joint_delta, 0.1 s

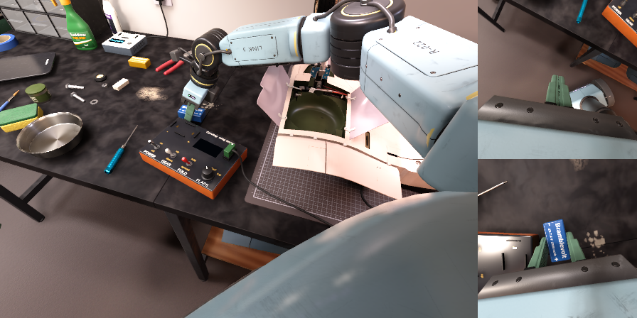R joints 84 35 -103 68 -85 51 -9, 615 -216 882, 29 25 -92, 65 -76 0, 35. L joints 52 52 -48 135 -118 95 32, 393 189 999, 39 -17 -90, -57 -82 -9, 0. Torso joints 297. Camera 86 -41 1323, 54 -34 -77, -53 -85 0

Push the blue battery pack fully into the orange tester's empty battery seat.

R536514498532506525518466 L499500499500499499500505
